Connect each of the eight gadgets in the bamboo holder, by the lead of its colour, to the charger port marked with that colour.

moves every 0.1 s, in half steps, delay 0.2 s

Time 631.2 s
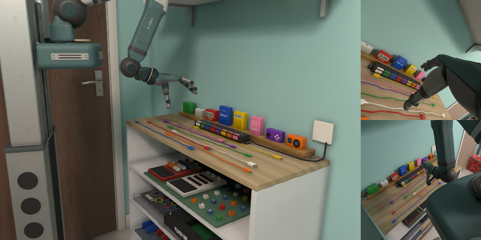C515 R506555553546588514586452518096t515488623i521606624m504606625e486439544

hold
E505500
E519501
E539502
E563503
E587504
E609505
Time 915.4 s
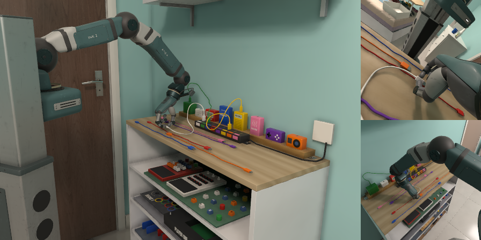C515 R490592577510599492414505449001t518534607i519556607m506544564e453485553

hold
hold
hold
hold
R501454496501502498500
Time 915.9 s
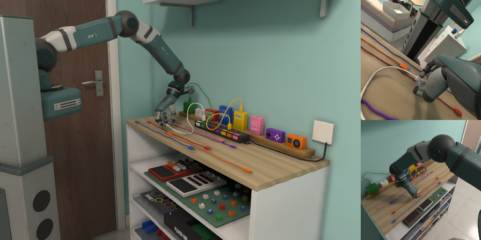C515 R490591577510599492414505449002t518534607i519556607m506544563e453485553

R506414493499506496500
R514420485499516489500
R522452479497526482500
R527474478498532479500
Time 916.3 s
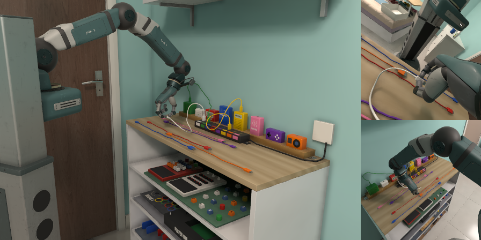C515 R492578575514599491411509455002t518534607i519556607m506544563e451475549

R527486476498532479500
R525492476497532481500
R527494476499532481500
R527496476499532481500
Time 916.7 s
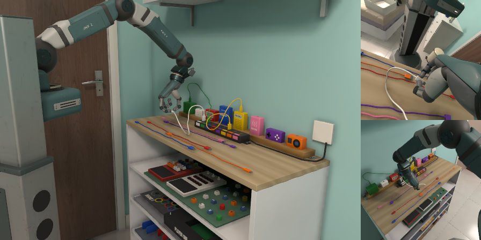C515 R498574570526595485405522476002t518534607i519556607m506544563e451470544

R525498478499532481500
R525498478501534482500
R527498476501534482500
R527498476501534482500
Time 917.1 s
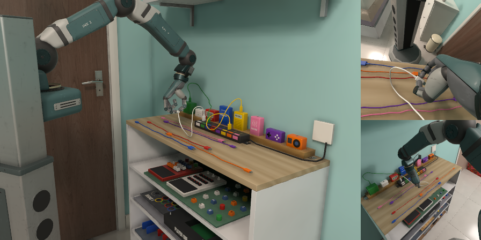C515 R504573565535591477407536500002t518534607i519556607m506544563e452467540

R527498476501534482500
R527498476502532484500
R525498476502532484500
R525498476502534484500t500507496i500496499m500501499
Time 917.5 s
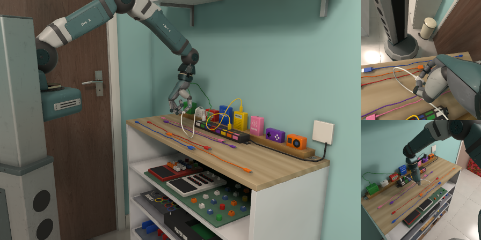C515 R511573559539586468415547523002t518534607i519556607m506544563e453464536

R525498476502536484500
R525498476504534485500
R525500476504534485500
R526500474504534485500
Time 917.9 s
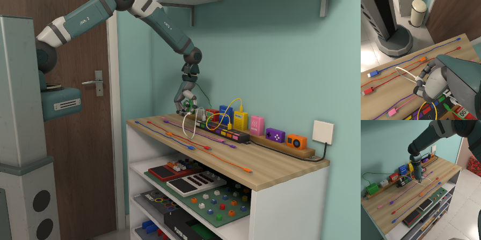C515 R516572554540582460430556545002t517534607i518557608m506545562e453462532

R526500474504534487500
R526500474506534487500
R525502476506536487500
R524502473506536487500
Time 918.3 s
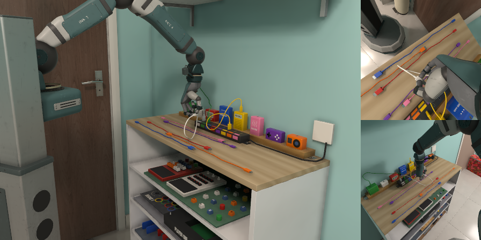C515 R522572548537580453450560562002t517534606i518557608m506545562e454461528

R524502473506534487500
R524502473508534488500
R524502473508534488500
R525504472508534488500
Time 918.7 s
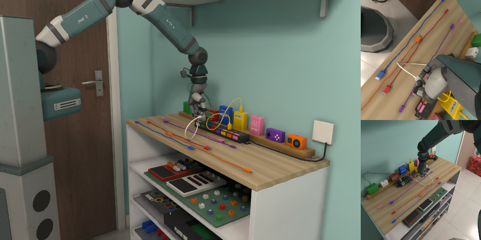C515 R527573542531579447474560576002t517534606i518557608m506545562e455461524

R525506472508536488500
R523506471510536488500
R523506471510534488500
R523506471510534488500
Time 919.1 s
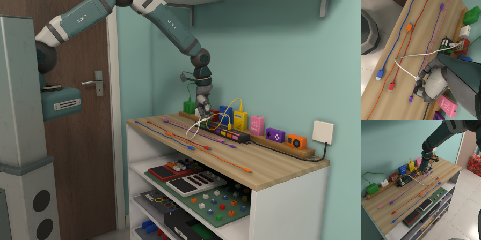C515 R532574536523580445501556583002t517534606i518557608m506545562e456461521

R523506471510534488500
R521506470511534489500
R521508470511534489500
R521508469511534489500
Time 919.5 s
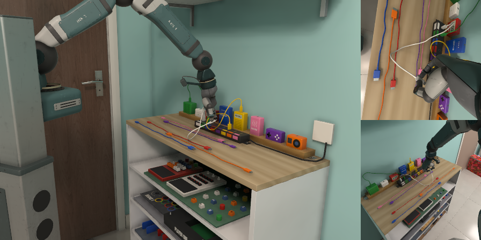C515 R536576529516583446527549583002t517534606i518557608m506545562e457461517

R521508469511534489500i501495497
R521510469513534489500
R521510469513534489500
R521510469513532489500
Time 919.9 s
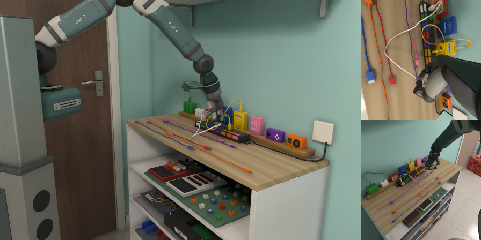C515 R541578523509587451551538577002t517534606i519557608m506545562e459462513

R519510468513532489500
R519508468516534488500
R521508469516534488500
R521510469516532488500
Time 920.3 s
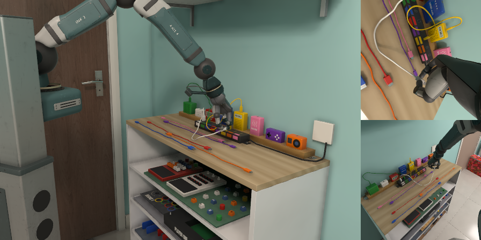C515 R545580517505591459572526565002t517534606i519557608m506545562e460463509

R521510469516530488500
R520512466516530488500
R519516468518532488500
R519524468518530488500
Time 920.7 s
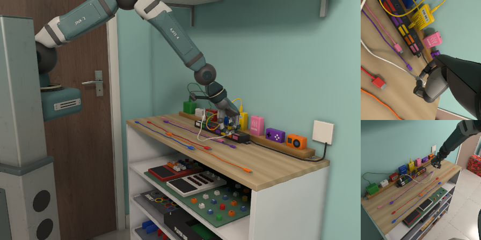C515 R550582510504595469587512548002t517534606i519557608m506545562e462465506

R519532470516526488500
R512544480511516491500
R504548493
R501540498
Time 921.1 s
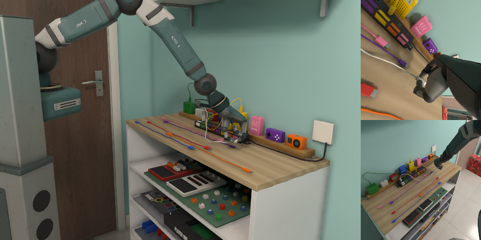C515 R553589505506597478595501531002t517534606i519557608m506545562e466471503

R500528500500500500500
R500514500
hold
hold
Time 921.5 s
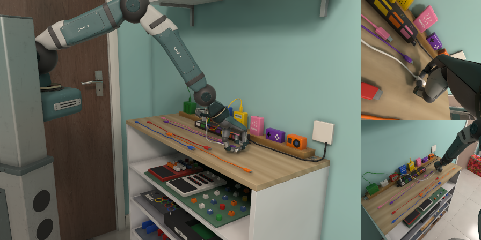C515 R554596505507597479595500531002t517534606i519557607m506545562e468475503

Rt500503498i500497499
R498502499t501500500i500499500
Rt500498500i500502500
Rt500495500i499504500
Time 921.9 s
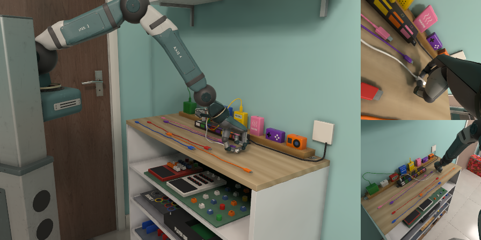C515 R553596505507597479595500531002t517534606i518557608m506545562e468475503

Rt500494501i500505500
Rt500497500i499505500m500499503
Rm500499506
hold
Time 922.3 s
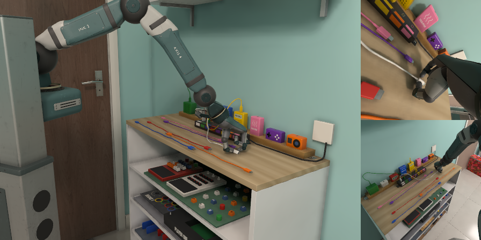C515 R553596505507597479595500531010t517529607i518562608m506545563e468475503

Ri500501500m500500506
Rm500500506
hold
Rm500500502
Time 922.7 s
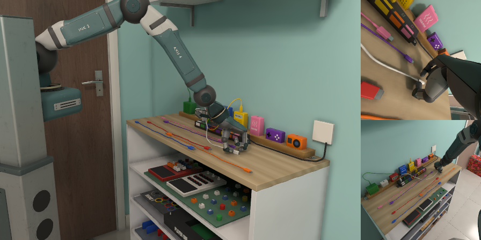C515 R553596505507597479595500531010t517529606i518564608m506544571e468475502

Rm500500502
hold
R500496500
R500486500
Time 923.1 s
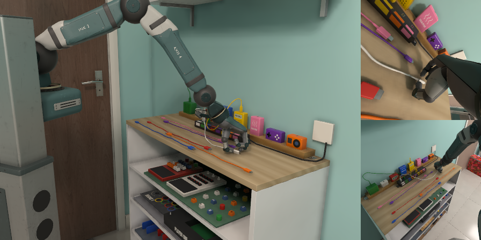C515 R553596505507597479595500531010t517529606i518564608m506544574e468475502

R500478500
R500472500
R499464496
R500454492500502500500
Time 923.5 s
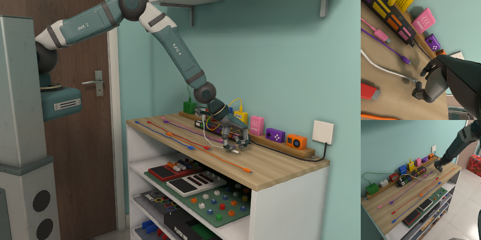C515 R553592505507597479595500531010t517529606i518564608m506544574e467472502

R500462492
R501480496
hold
hold
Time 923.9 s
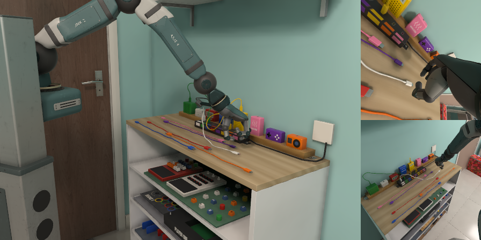C515 R554584504507597479595500530010t517529606i518564608m506544574e464467502

hold
hold
hold
hold
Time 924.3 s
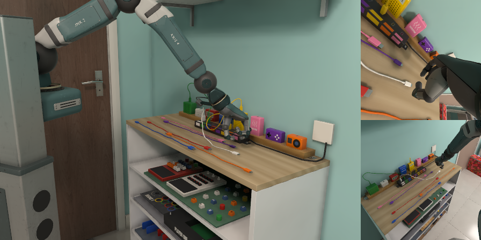C515 R554584504507597479595500530010t517529606i518564608m506544574e464467502

hold
hold
hold
R500504500t500499500i499502500
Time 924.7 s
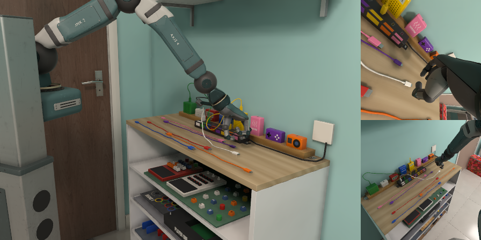C515 R554584504507597479595500530010t517529606i518564608m506544574e464468502

R496522499494494498500
R495542496488486497500i500501500
R494546498489486495500
R494540498491488495500
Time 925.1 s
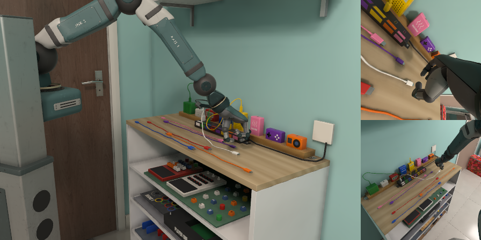C515 R553589503509596475594500535012t517528606i517566608m506544574e465470502

R496528499
R500518500498498499500
R500514500
R500512500
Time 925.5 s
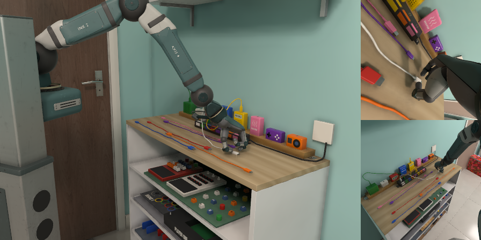C515 R553595503512595471592500540012t517528606i518566608m506544574e468474502

R500506500
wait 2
Rt500505500i500496501
hold
Ri500495500
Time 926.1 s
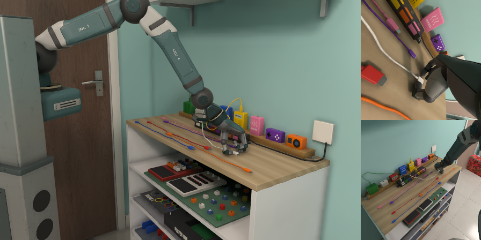C515 R553597503512595472592500540011t517528606i518565607m506544574e468475502

Ri501495500
Ri501495500
Rt500498500i500495500
Rt501499499i500500499
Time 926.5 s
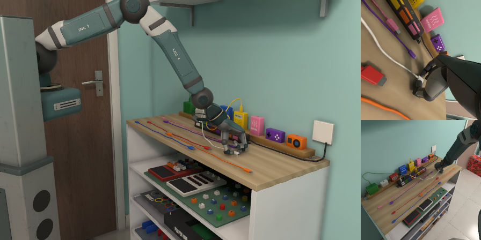C515 R553597503512595472592500540004t517533606i518560607m506544574e468475502

Rt501502498i500498498m500500498
Rt501506497i501497498m500500497
Ri501495498
Rt500506498i501494498m500500497
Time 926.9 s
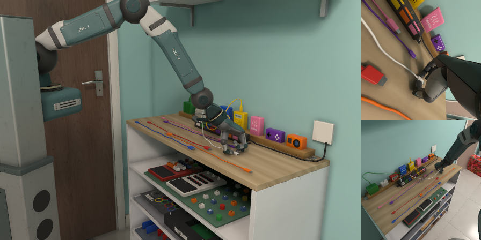C515 R553597503512595472592500540004t518533605i518558607m506544573e468475502

Ri501493498m500500497
R500502500t500505499i501494498m500500497
Rt500505498i501493497m500500497
Rm500500497
